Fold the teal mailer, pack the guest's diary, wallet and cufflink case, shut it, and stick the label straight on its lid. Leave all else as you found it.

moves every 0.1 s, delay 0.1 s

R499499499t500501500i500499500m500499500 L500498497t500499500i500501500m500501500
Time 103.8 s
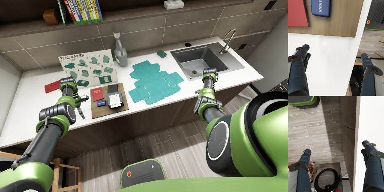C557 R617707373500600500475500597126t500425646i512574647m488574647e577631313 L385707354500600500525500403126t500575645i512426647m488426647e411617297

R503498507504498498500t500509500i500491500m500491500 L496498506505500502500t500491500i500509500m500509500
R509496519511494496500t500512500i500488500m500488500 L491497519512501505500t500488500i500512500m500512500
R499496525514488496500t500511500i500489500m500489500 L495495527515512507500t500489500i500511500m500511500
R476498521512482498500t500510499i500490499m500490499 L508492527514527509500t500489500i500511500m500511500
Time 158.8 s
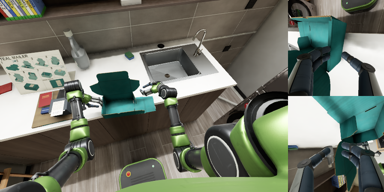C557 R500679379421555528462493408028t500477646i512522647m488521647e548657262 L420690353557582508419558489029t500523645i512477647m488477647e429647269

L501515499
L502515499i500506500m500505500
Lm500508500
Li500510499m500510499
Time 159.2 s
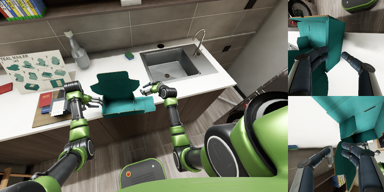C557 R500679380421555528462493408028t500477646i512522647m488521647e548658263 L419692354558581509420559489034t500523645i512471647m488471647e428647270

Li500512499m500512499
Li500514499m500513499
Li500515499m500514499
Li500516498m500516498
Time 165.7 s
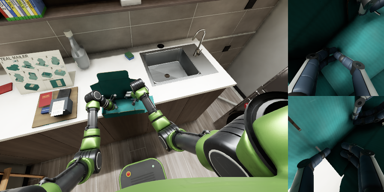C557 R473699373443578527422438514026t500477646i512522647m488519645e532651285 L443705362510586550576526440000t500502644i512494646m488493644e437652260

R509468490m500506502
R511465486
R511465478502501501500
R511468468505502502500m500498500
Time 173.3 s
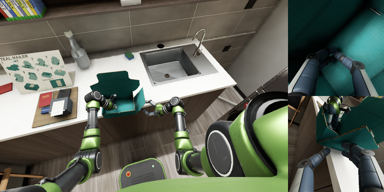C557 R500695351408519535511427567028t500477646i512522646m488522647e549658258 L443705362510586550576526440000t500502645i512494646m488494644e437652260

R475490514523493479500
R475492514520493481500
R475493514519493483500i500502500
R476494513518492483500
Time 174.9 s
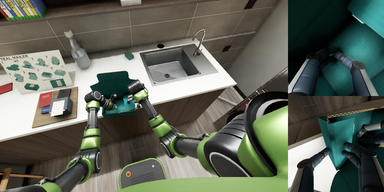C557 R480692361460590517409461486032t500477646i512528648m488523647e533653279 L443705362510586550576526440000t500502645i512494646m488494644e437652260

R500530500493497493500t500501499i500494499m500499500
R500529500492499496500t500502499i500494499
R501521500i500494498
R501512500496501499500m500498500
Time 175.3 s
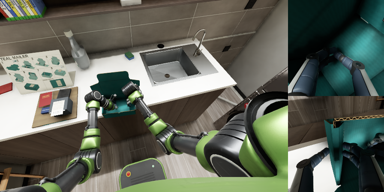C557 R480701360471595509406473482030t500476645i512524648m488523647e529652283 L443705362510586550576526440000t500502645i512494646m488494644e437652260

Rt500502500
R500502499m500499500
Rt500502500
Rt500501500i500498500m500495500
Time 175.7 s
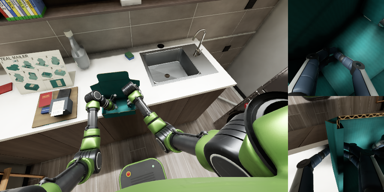C557 R480704360472596506405473484028t500477645i512521646m488521647e529651284 L443705362510586550576526440000t500502645i512494646m488494644e437652260

R501501500t500499500i500499500
R502501500t500501500m500499500
R504500500t500510497i500493498m500494498
R504499500t500519493i500486496m500487495
R505499501t500524490i500480493m500480492
R505498501t500521491
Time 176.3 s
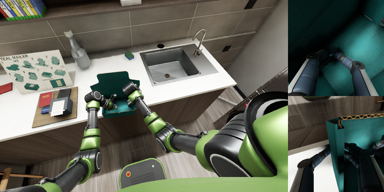C557 R481704360471596506405473484023t500480644i512520646m488520647e529651284 L444705362510586550576526440000t500502645i512494646m488494644e437652259

R505497501i500479492m500480492
R505497501m500479492
R504496501m500481492
R503495501t500517493
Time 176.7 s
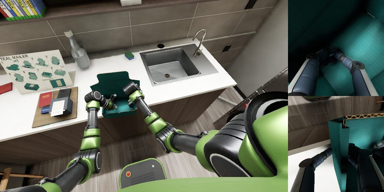C557 R482704360471596506405473484013t500485643i512515645m488515645e530651283 L444705362510586550576526440000t500502645i512494646m488494644e438652259

R501494501t500516493i500488495m500488495
R500494500t500515494i500489496
Ri500488495m500487495
R500496500i500487495 L501511496
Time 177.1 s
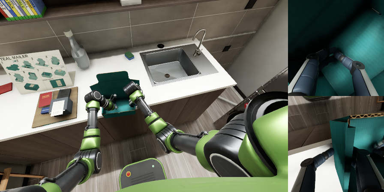C557 R482703360472596506405473484004t500489642i512510644m488510644e530651283 L443705362510586550576526440000t500502645i512494646m488494644e437652259

R500498500t500516493m500486494
R500500500
R500502500
R500503500t500517492i500486494m500485494
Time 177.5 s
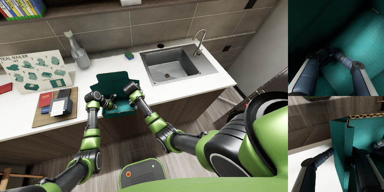C557 R482703360472596506405473484004t500489643i512510645m488510645e530651283 L443705362510586550575526440000t500502645i512494646m488494644e437652259

R500503500
R500504500
hold
R500504500
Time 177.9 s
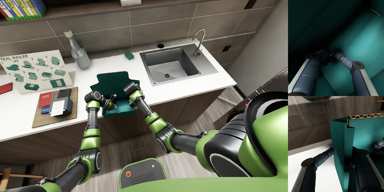C557 R482704361472596506405473484004t500489643i512510645m488510645e530651283 L443705362510586550575526440000t500502645i512494646m488493644e437652259

hold
hold
Rt500512495i500490496m500489495
Rt500503499i500497499m500497499
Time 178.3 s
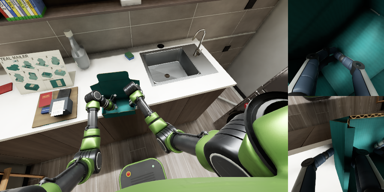C557 R482704361471596506405473484004t500489643i512510645m488510645e530651284 L443705362510586550575526440000t500502645i512494646m488493644e437652260

Rt500499500i500501500m500501500
Rt500498500i500502500m500502500
Rt500497500i500503500m500503500
Rt500495500i500505500m500505500
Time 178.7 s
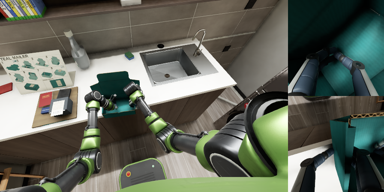C557 R482704361471596506405473484008t500487643i512512645m488512646e530651284 L443705362510586550575526440000t500502645i512494646m488494644e437652260

Rt500491502i500508501m500509501
Rt500491502
Rt500495502i500505501
Rt500496502i500503501
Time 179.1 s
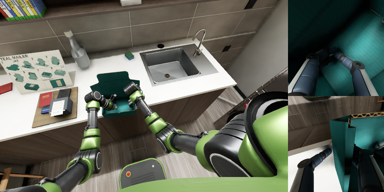C557 R482705361471596506405473484021t500481644i512519646m488519646e530651283 L444705362510586550575526440000t500502645i512494646m488494644e437652259

R501500500t500496502
R501493501500499501500t500495502
R501485503500499502500t500494502
R501472507499499506500t500497501
R502463510498499510500t500501500
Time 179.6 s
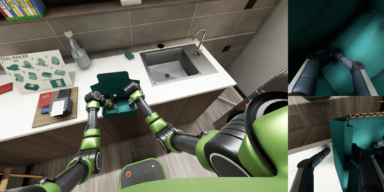C557 R482702361471595506406472483028t500476646i512521647m488521647e530651283 L444705362510586550575526440000t500502645i512494646m488494644e437652259

R506460510495498516500t500502499
R510465508493498520500
R514482507489498520500
R514498506489499516500
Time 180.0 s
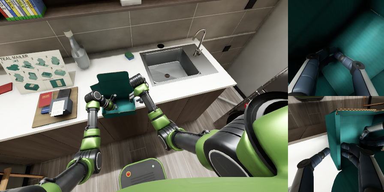C557 R483691364459591502410460483028t500476646i512521647m488521647e532651286 L444705362510586550575526440000t500502645i512494646m488494644e437652259

R510509504491500509500
R505511502
R501511500
R500512500
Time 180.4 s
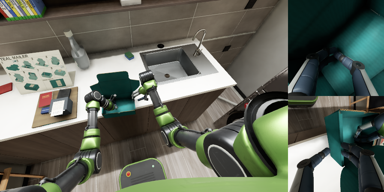C557 R487690365443582492419443488027t500477645i512522647m488521647e535650289 L443705362510586550575526440000t500502645i512494646m488494644e437652259

R499514500
R499516500
R499515499i500495500m500495500
R498514499i500493500
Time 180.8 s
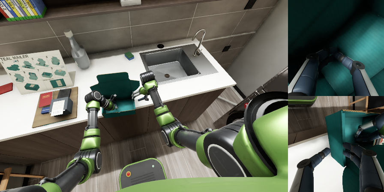C557 R487691366442581492420441488032t500477645i512526647m488526647e536651290 L443705362510586550575526440000t500502645i512494646m488493645e437652260

Rm500492500
Ri500490499m500491499
Ri500489499m500489499
R498511499t500492500i500496500m500497500 L500509498t500500499m500502501
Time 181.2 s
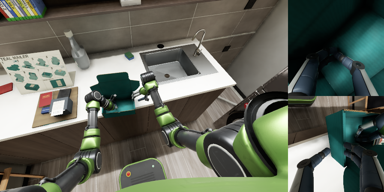C557 R487692366441580492421440488033t500477645i512527647m488527647e536651290 L443705362510586550575527440000t500502645i512494646m488492645e437652260

R498505499t500484500i500506500m500507500 L500503498t500509501i500493500m500494502
R498498499t500482500i500512500m500513500 L500497498t500520502i500485501m500482503
R497491499i500513500m500514500 L499490499t500530502i500473501m500480502
R496483495502500497500t500494500i500512500m500512500 L498481498502502500500t500528501i500478500m500477501
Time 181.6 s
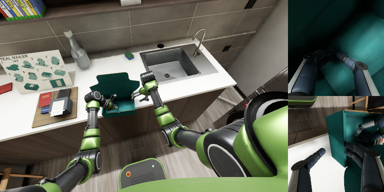C557 R487692365442581491420441489056t500461646i512535647m488535647e536651288 L444704361510587549576525440010t500511645i512485647m488484647e437652259

R493477479510501494500i500505500m500505500 L495470495511510503500t500526499i500485499
R488475461519503491500i500501500m500501500 L490461492520519506500t500511499
R481478447528505488500m500498500 L483457491526527509500t500502500i500497500
R474482443532506486500 L476458490527531510500t500497500
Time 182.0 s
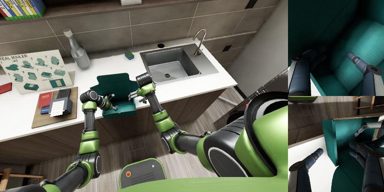C557 R485685357449586504415450483067t500458646i512542647m488542647e536653281 L442694359514579559566537434056t500539645i512467646m488466647e438653254

R468492444534506486500m500499500 L471464491525533512500
R464503448534506486500 L469470493524534513500
R462517454533505487500 L469480494522535514500t500499500
R462528462530505488500 L469487493521536514500
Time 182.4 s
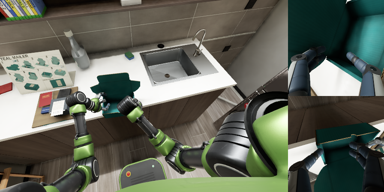C557 R476682343464586537407471475066t500458646i512542647m488541647e540657263 L434682359529564571537561430053t500536645i512466647m488465647e435655251

R465537472525504490500 L470494493519537515500
R468541483520503492500 L471499493517537515500
R473540492515502494500 L473503493515537515500
R478534498511501495500 L474506493514536514500
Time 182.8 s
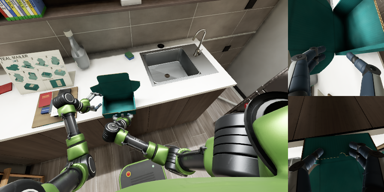C557 R462694332479572566403495475066t500458646i512542647m488541647e538657259 L422679356552553567491581442053t500535645i512466647m488465647e431654252

R486522506507501497500 L476507494512535513500
R492510513 L477508495509534512500
R496502521501501500500 L479507495506534510500
R496499527500502501500 L482507499503531508500
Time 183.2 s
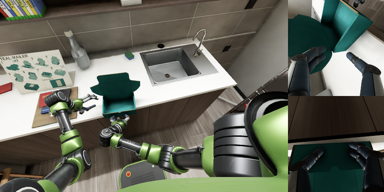C557 R457702335482567572403501476066t500458646i512542647m488541647e531656261 L414682354569554548459584465053t500535645i512466647m488465647e426651258

R496499531 L491504510502522505500
R495500532499502500500 L499502522501512503500
R495500532500502500500 L506500531500505501500
R495499531500503500500 L508499534500503501500
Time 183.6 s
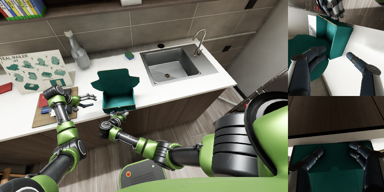C557 R455702345484567572402500478066t500458646i512542647m488541647e526654265 L411684358576557531447582479053t500535645i512466647m488465647e420646267

R496499531 L509498535500502501500
R496499529500502500500 L508498534500502501500
R497499525 L508499534500502500500
R499499517500502500500 L507499531500502500500
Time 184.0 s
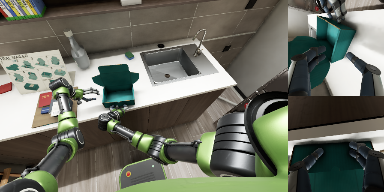C557 R453702356486567573402500481066t500458646i512542647m488541647e520651270 L413683370577557528446582480053t500535645i512466647m488465647e418639278

R501497504 L505499521
R505494493498500503500
R522490490491499511500
R540485493482498521500
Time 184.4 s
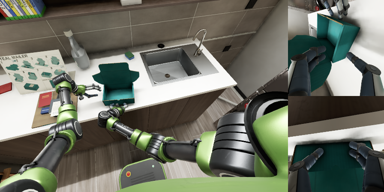C557 R454701357486568572402499482066t500458646i512542647m488541647e518650271 L415684376578557527446582481053t500535645i512466647m488465647e417632285

R556480502475498529500
R562475511470497534500
R560473523468497537500
R553471534468497538500 L501500500
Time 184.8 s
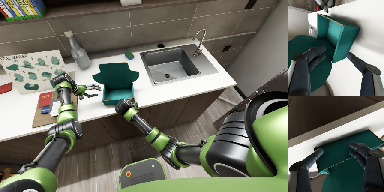C557 R471695358459577549409461486066t500458646i512542647m488541647e536656267 L414683377577557527446582481053t500535645i512466647m488465647e416632286

R542473543470497536500
R533476550474497532500
R525482549480498525500
R518486545485499518500
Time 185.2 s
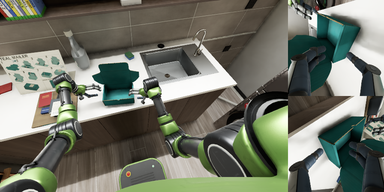C557 R485686372427565522434425503066t500458646i512542647m488541647e541654277 L414684377577557527446582481053t500535645i512466647m488465647e416632286

R511491529491499510500
R505495514
hold
hold
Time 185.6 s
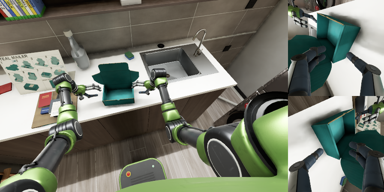C557 R488683382419557515444418510066t500458646i512542647m488541647e541650291 L414684376577557527446582481053t500535645i512466647m488465647e416632285

hold
hold
hold
L501498499
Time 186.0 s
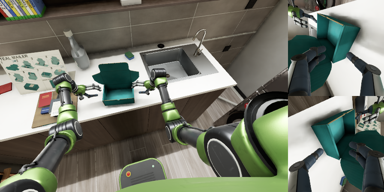C557 R488683382420558515443418510066t500458646i512542647m488541647e541650292 L415684376577557527446582481053t500535645i512466647m488465647e416632285

L501497498
hold
hold
L501499498
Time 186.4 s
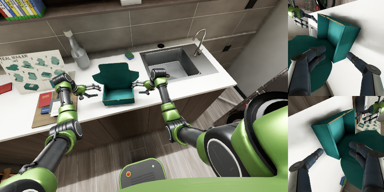C557 R488683382420558515443418510066t500458646i512542647m488541647e541650291 L415683376577557527446582481053t500535645i512466647m488465647e416633285

hold
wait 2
R501500499 B500501500
R502500499 L502499498 B500502499
L503499497 B501503498
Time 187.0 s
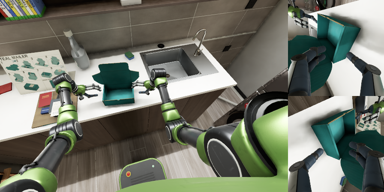C557 R488683382420558515443418510066t500458646i512542647m488541647e541650291 L415683376577557527446582481053t500535645i512466647m488465647e416633285

R503499498 L503499497 B502504498
R503499498500499500500 L504500497 B502506497
R504499498 L504500496500499500500 B502507497
R504499498 L505500495 B503508496
